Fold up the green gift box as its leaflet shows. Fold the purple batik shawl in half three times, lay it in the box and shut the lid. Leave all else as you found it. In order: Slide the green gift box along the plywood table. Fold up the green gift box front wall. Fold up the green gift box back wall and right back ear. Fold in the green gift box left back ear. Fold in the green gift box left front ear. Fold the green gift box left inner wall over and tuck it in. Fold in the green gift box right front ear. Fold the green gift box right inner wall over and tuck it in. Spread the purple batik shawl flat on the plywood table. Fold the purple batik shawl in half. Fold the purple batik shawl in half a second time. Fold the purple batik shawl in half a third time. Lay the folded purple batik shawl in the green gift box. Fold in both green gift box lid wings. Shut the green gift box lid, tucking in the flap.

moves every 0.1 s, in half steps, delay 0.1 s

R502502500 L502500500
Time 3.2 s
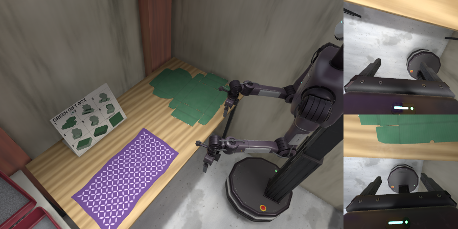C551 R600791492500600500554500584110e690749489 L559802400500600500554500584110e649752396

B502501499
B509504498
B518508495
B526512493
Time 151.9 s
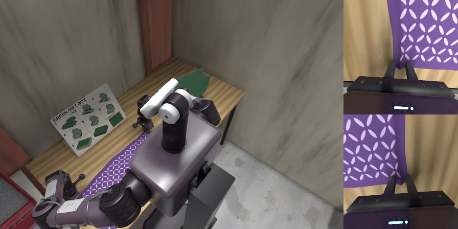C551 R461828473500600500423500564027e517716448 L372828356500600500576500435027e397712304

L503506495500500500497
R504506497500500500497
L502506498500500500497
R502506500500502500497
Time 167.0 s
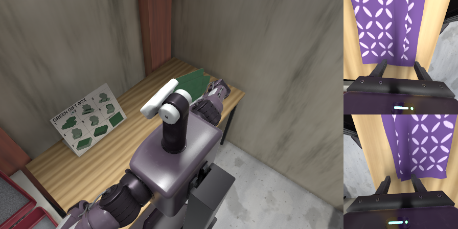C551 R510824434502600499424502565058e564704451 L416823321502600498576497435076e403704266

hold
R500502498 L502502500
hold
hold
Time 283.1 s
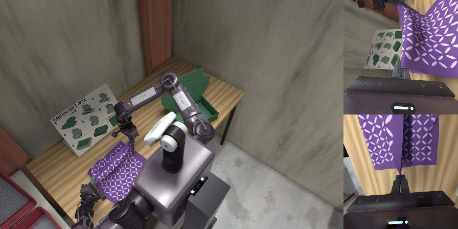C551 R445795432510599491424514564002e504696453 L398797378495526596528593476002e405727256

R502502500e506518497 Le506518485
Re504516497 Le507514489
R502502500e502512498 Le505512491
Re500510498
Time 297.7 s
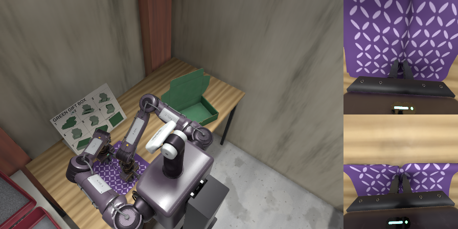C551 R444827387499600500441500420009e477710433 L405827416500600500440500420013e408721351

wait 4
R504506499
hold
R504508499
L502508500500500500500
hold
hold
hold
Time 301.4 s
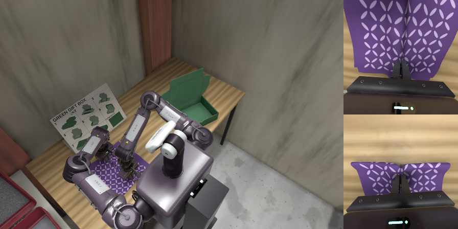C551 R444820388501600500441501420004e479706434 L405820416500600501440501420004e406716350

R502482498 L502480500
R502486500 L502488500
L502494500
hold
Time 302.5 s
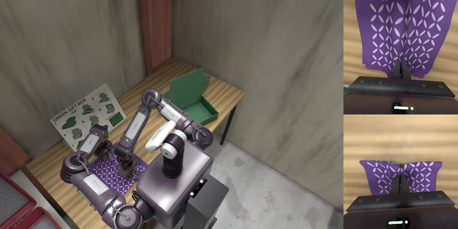C551 R444816388501600501441502420004e480703434 L405816416501600501441502419004e405713348

hold
hold
R504492501502500500500 L502490502
R504482501 L503480506502502500500
R505474503504500497500 L505472505504502499500
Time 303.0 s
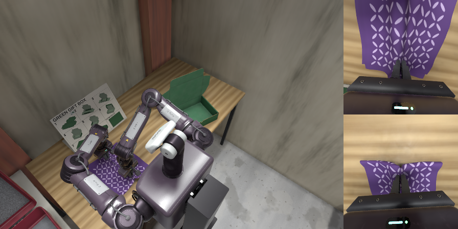C551 R444815388501600502441502420004e480702434 L405815416501600501441502419004e405713348

R507468505 L505466505504500499500
R506466503504500497500 L505464503504498497500
R507466505504500497500e507470493 L505466505504500497500
R507466505503498495500 L505466505504500497500
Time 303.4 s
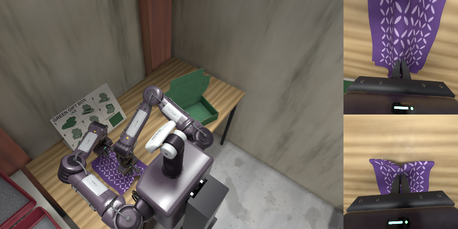C551 R445808389503600504441505420004e482698434 L406808418503600504441505420004e405709346

R507466505503498495500 L505466503504500497500
R505472503 L505472503
R504482501 L505480503502500500500
R502492502502500500500
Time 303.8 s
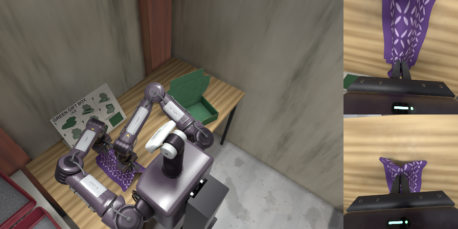C551 R446800390505600506442508419004e484692433 L406800419504600506441508420004e404706344

hold
hold
hold
R504498497 L502498500
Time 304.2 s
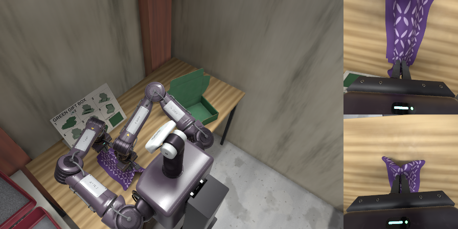C551 R446799391505600507442509419004e484691433 L407799419505600507441508420004e404705344

R504488497500502498500 L502486500502498498500
R504474499 L502474500504498497500
R504464501504500497500 L502464500506500497500
R506458503505500495500 L504458501505500495500
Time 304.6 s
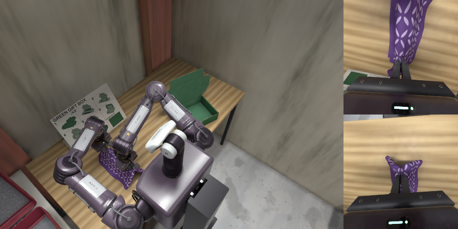C551 R446796391506600507441509420004e485690433 L407796420506600508442510419004e403704343

R511460507507500495500 L509458507505500495500
R514466514507500495500 L514466514507500495500
R524474527509498493500 L522472525509498495500e501490496
R534478538511498490500e521464489 L529476536511498492500e505494505
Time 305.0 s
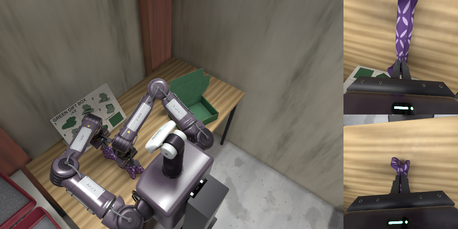C551 R448787393509599512442515420004e488684431 L408787421509599513442516420004e402701340

R538486541511498490500e524458487 L534484540511498492500
R538492539509498493500e523472495 L535494537509498495500
R536498539507498495500e521486507 L534498538507498495500
R536502539507498495500e520492511 L534500538507498495500
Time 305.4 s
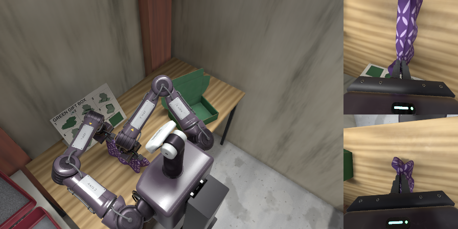C551 R456783403515597521445525421004e494676430 L416783431515597521445526421004e405701343

R536504539507498495500e518494512 L534502538507498495500
R535502537505500495500 L533504536508500497500
R535504536505500495500 L533502536506500497500
R533506534 L531504534506498497500
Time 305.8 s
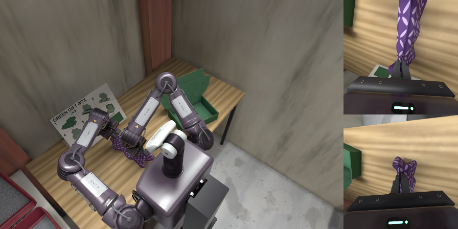C551 R463784411517595525446530422004e498675433 L422783438518595526446531422004e407703347

R528504530504500497500 L526506529
R523504523 L521506523
R518504516 L519504518502500500500
R514504512502500500500 L512502512
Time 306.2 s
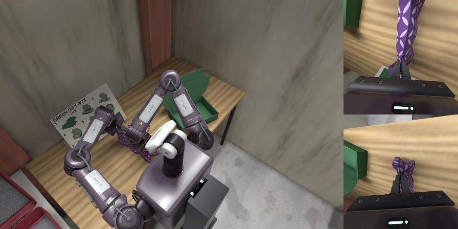C551 R469785418519594527447533422004e502675436 L428784445519594528447533422004e410705352

L505502505502500500500
hold
hold
hold
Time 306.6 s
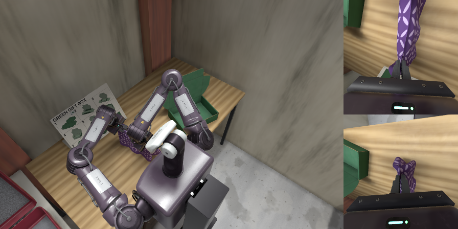C551 R470785420519594528447534422004e503676437 L430785447519594528447534422004e412706353

L502500498
hold
hold
hold
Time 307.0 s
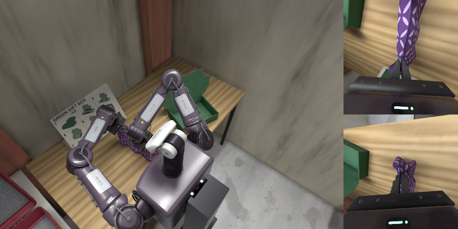C551 R470785420519594528447534422004e503676437 L430785447519594529447534422004e411706353

hold
hold
hold
hold
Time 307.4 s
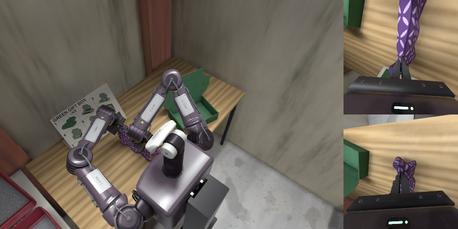C551 R470785420519594528447534422004e503676437 L430785447519594529447534422004e411706353

hold
hold
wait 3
Re498520516
Re498540533
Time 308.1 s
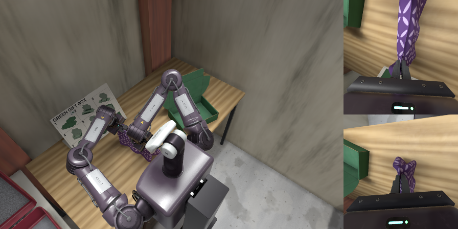C551 R470785420519594528447534422004e503677439 L430785447519594529447534422004e411706353

Re499548535
Re498548531
R502510498e493540521 L499508496
R501520496502498498500e485528510 L499520496
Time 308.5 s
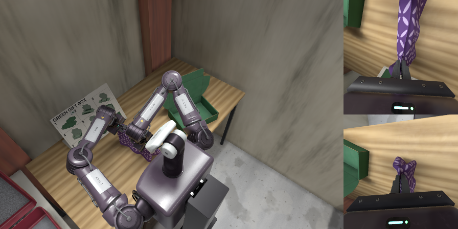C551 R470785420519594528447534422004e503685444 L430785447519594529447534422004e411706353

R497528492 L495528493
R493530491500500500500 L491530491
R488528488 L488528488
R485526482 L485526482
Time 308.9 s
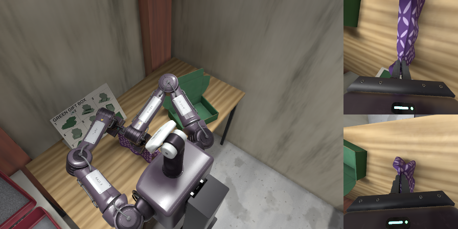C551 R469790419520594528448535422004e499690445 L429790446519594529447534422004e410709353

R481522478 L481520478
R478518475 L476518475
R476516473 L476516475
R476514473 L476514475
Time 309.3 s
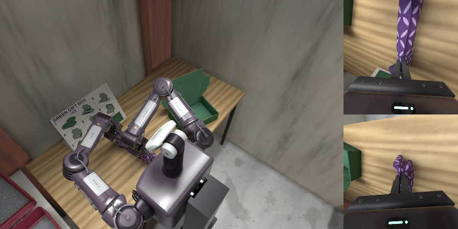C551 R465795415520594528448534422004e493694442 L424795442519594529447534422004e407711349

R478512475 L477512477
R476512475500502500500 L477512477
R476514473 L476512475500502500500
R474516471500502500500 L476514475
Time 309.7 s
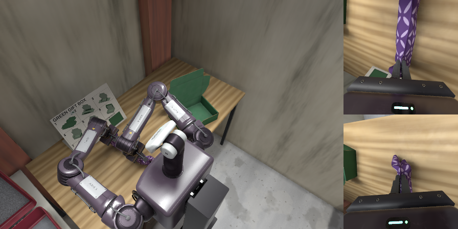C551 R459798409520594528447534422004e486696437 L419798437519594529447535422004e403712344

R474518471 L474518475500502500500
R476522471500502500500 L474522475
R476526473502502500500 L478526475502502500500
R476530473 L478530475
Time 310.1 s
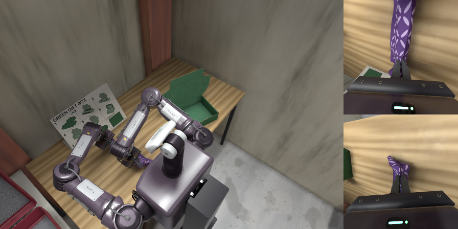C551 R453802403520594528446535423004e479700432 L413801431520594528446535423004e400713340

R476532475502502500500 L476530475502502500500
R478532475 L477530477e490508483
R478532475 L479532477
R478532475 L481532478
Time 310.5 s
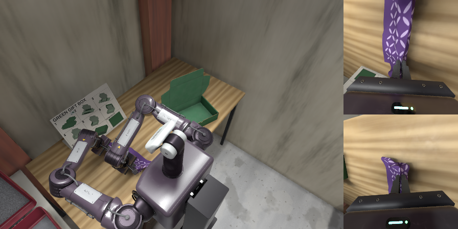C551 R447809397521593529445536424004e471707423 L407809425521593529445536424004e396716334

R478532475500502500500 L479532479500502500500
R478532475 L479530477
R479532477 L479532477
R481532478 L479532479
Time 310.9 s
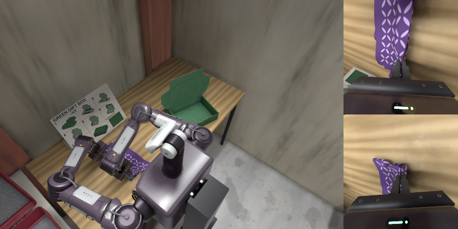C551 R442815392522593529445536425004e468711417 L403815421522593529445536425004e395719332

R483530478 L481530482
R483528482 L485530482
R488526486500502500500 L488524486500502500500
R490520487 L490518489
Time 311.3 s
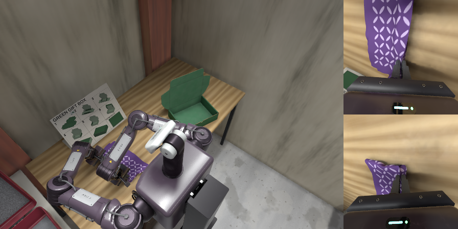C551 R438822387522593529445536425004e465716411 L399822417522593529445536425004e394722330

L495510495
R502504498 L500504498
hold
hold
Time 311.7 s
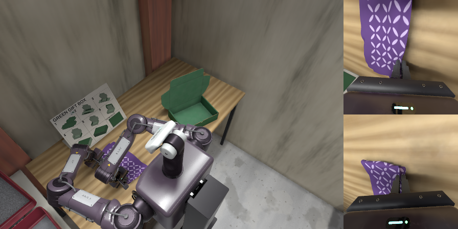C551 R436824386522593529444537425004e464719408 L397824415522593529444536425004e394723329

R500500500498500502522 L500500500500500502522
R498496500e500488502
R500496500 L500498500
R500496498 L500496500
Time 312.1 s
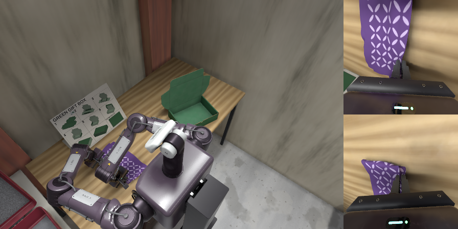C551 R436823386521593528444536425004e464717409 L397824415522593529444536425004e394723329

R499498496498500502500 L499496496498500502500
R497496496497500505500 L499494496
R499494496495500505500 L499496496495500505500
R499492494493500505500 L497494494491500507500
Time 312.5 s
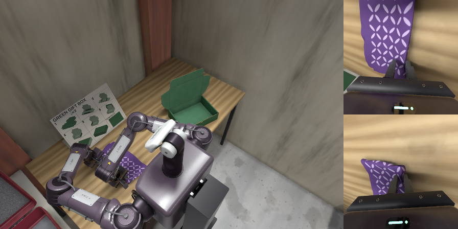C551 R435823385520594527443533425022e464716409 L396823415520594527443534425026e394722329

R495490495491500507500 L497488492491500507500
R495486493489500510500 L495482493489500510500
R497478492487500510500 L497478492487500510500
R499472496485500510500 L499474496487498510500
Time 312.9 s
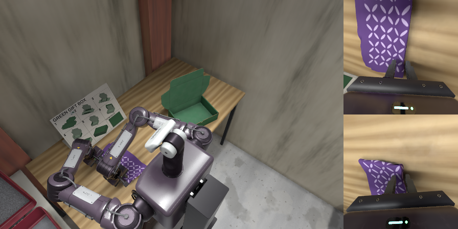C551 R434819384514597519442524422026e466714415 L395819413514597520441524423026e395718332

R502468502487498510500 L501468496485496510500
R507466505487494510500 L500464498487494510500
R509468507489494508500 L502466498489494508500
R509474507493494505500 L504474497491494507500
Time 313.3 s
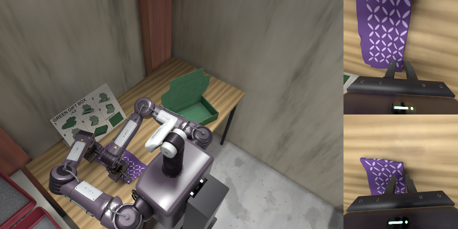C551 R435812384506599510443512419026e472709425 L395812412507599511443512419026e398713337

R505486503 L502486500
hold
R500502500500500500500
hold
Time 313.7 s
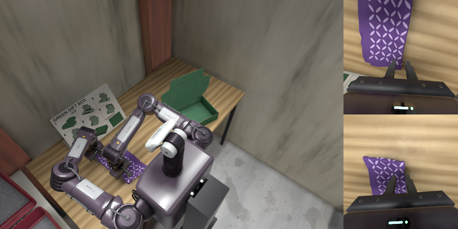C551 R435809385504600507444509417026e475707429 L395809412504600508444509417026e399710339

R504502499500502500530 L504500497500498500530
R507500505500506500500 L499498494500494498500
R510500513500514500500 L494498489499488496500
R513502522500522502500 L491496481499482494500
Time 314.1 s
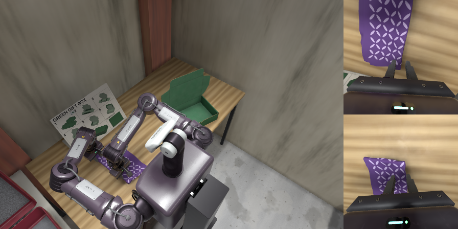C551 R436809387505600507440509421044e476707431 L394809411505600508449509415026e398710338

R516502528498528502500 L491496477499476492500
R518502528498530502500 L493496477499472492500
R516502528500532502500e523498523 L493496479499472492500
R514502530500532502500e523486517 L493496479501472492500
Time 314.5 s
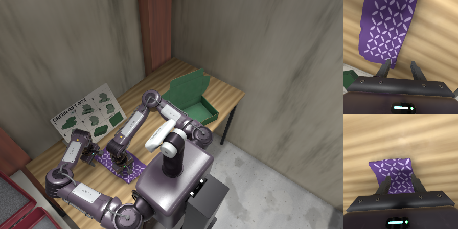C551 R439809392505600505425507434056e480708436 L392808407509599508465511407056e396711333

R512500529500530500500e521488517 L495496480501474492500
R510500529500530502500 L498496482499474492500
R510502529500532502500 L502500484499472492500
R508502529500532502500 L502500488499472492500
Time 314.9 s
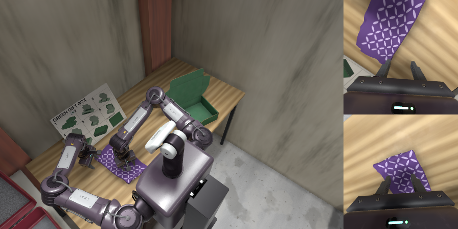C551 R441809400504600504410506457056e486707442 L391807403514598511489513401056e393714325

R506502525500530502500 L502500488499474492500
R506502525498530502500 L505500489499474490500
R504500526498530502500 L507500491499472492500
R501500524500532502500 L509500493499472492500
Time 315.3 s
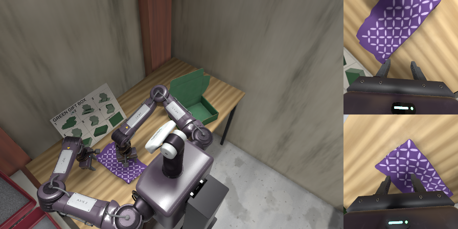C551 R442809406504600502402504479056e491708446 L392807401518597514511512401056e391716321

R501502522500532502500 L511502492499472492500
R499502522500530500500 L516504496501474492500
R499502522500530500500 L520506495501474492500
R497504521500530502500 L523508495499472492500
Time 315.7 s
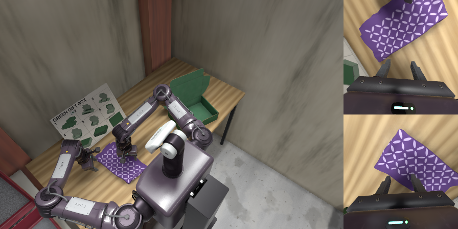C551 R442809411504600501400504500056e493710448 L394807400520596517529511405056e390718318

R495506521500532502500e509502507 L524508497499472492500
R493506521500532502500 L528510498499474492500
R491506521500530502500 L528512498501474492500
R489508522500530502500 L530514500501472492500
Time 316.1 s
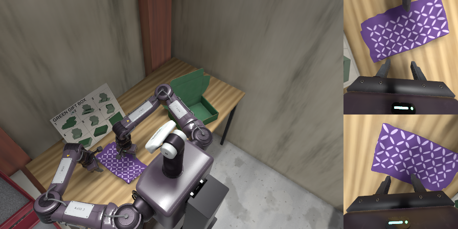C551 R440810415502600501403502524056e495711450 L400809399522595521549508413056e390722314

R487512522500530502500 L532516500499472490500e499512492
R485514522500530502500 L533518504499474490500e501512494
R481516521500532502500 L535522507499474492500
R472526514498530502500 L540532515499474494500
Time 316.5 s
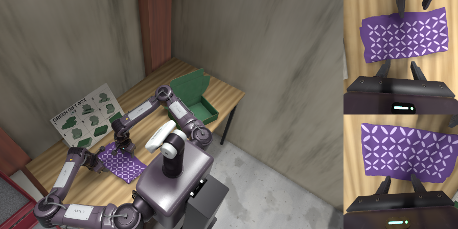C551 R436813421501600500413501550056e495715450 L407813400524594526569503428056e389727311

R463534509500526502500 L541538523501478494500
R466536503500520502500 L536536523501484494500
R473530496500512502500 L525526519499490496500
R487518494 L514514510
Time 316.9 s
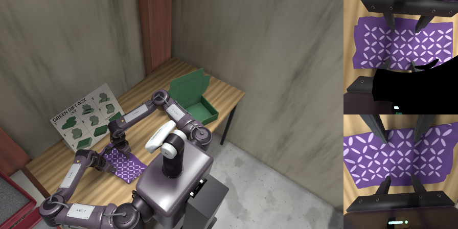C551 R429820422500600499421501562056e491719448 L414820405524593529577500437056e390732314

L504504501500498500500
R502502500
hold
R502502500 L502502500
R502510500 L502510500
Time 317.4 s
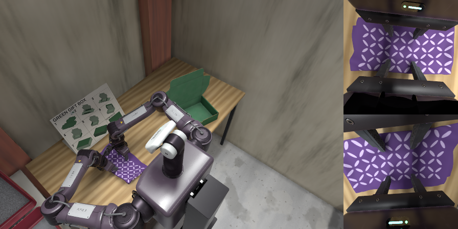C551 R428821422500600500422500562056e490721447 L415821405524593529578499438056e391733315

R502520500 L502518500
R502526500 L500522500
R502524498 L500522500
R502514498
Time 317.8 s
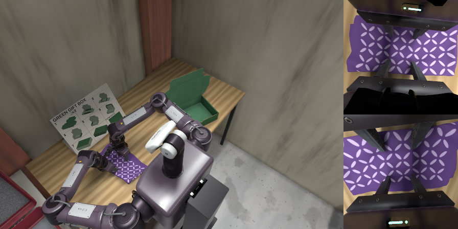C551 R428825422500600500422500563056e489723446 L415824406524593529578499438056e391735316

hold
L502502498
hold
hold
R502504500 L502504500
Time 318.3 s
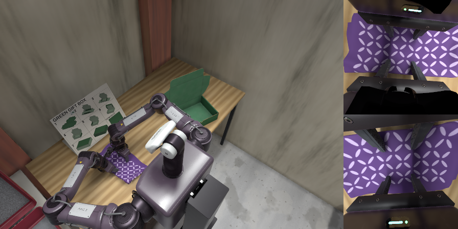C551 R428826422500600500422500562056e489724446 L415825406524593529578499438056e391736316

R502508500 L502506500
R502510500 L502508500
R502508498 L504508501
hold
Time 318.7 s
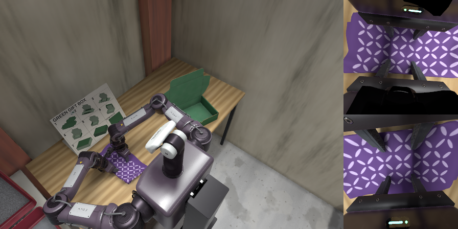C551 R428827422500600500422500562056e489724446 L415826406524593529578499438056e391736316

R502508500
hold
hold
R502508500500500500497 L502506500500500500497
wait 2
L504508499
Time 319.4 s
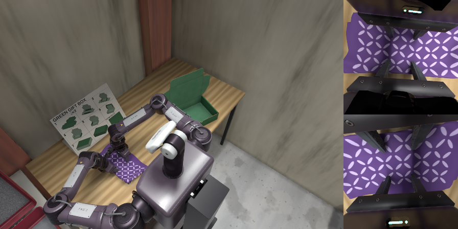C551 R428827422500600500422500563056e489724446 L415826406523593529578500438056e392736316

R502508498500500500497 L504508499500500500497
hold
R502508500500500500497 L504508499500500500497
hold
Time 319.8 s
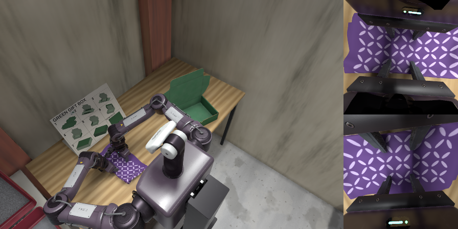C551 R428827422500600500422500563051e489724446 L415826406523593530578500438051e391736316

R502508500500500500497 L504508497500500498497
hold
R502508498498500500497 L502508500498500500497
hold
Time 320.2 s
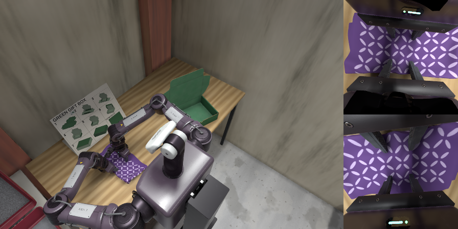C551 R428827422500600500422500563044e489724446 L415826406524592530579500438044e392736317

R502508500500500500497 L504508497500500500497
hold
R504508497500500500497 L504510497500502500497
hold
